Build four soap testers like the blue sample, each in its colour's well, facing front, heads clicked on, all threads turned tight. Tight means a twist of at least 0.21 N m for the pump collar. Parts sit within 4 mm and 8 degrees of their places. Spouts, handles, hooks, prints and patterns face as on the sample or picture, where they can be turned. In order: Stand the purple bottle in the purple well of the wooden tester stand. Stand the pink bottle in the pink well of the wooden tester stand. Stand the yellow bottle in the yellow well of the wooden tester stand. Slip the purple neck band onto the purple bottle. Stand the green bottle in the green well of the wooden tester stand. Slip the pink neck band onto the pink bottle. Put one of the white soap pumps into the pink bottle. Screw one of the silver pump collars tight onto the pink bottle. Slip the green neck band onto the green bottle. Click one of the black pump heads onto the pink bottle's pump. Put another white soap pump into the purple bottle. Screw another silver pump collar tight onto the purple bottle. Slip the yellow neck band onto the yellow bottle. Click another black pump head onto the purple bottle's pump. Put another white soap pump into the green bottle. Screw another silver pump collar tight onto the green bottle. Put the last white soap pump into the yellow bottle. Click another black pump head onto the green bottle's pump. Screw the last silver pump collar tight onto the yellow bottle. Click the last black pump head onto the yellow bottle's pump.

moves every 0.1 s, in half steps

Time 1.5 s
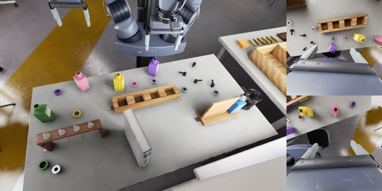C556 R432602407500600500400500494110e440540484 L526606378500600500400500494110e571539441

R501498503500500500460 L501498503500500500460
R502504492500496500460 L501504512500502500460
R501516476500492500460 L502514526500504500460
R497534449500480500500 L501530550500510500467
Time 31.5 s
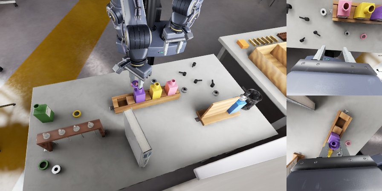C556 R502634351499600501425499566036e488548423 L544630400500600500404500472059e582534458

R506502501
R501500503
hold
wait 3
R497498501 L497500501
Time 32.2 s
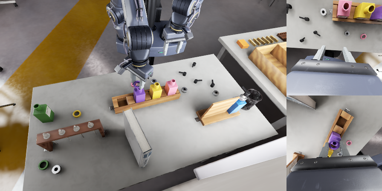C556 R503634351500600500425500566036e488548423 L544630400500600500404500472059e582534458

R496500503
hold
R499498502
hold
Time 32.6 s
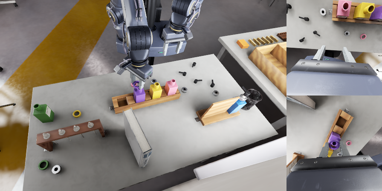C556 R502635351500600500425500566036e488548423 L543630400500600500404500472059e582534457

hold
hold
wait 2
R510506512
R516514522
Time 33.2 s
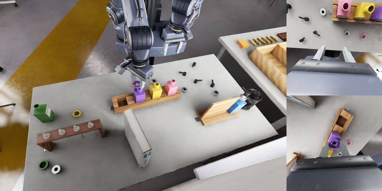C556 R503635352500600501425499566036e488548423 L543630400500600500404500472059e582534457

R515526519
R510538512
R502532505
R499518502498496499500
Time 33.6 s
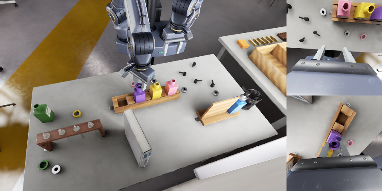C556 R505642354500600500425500566036e490548423 L543630400500600500404500472059e582534457

R501508503498484499500
R501502503500470500500
R499500502500462500500
R499500502500460500500
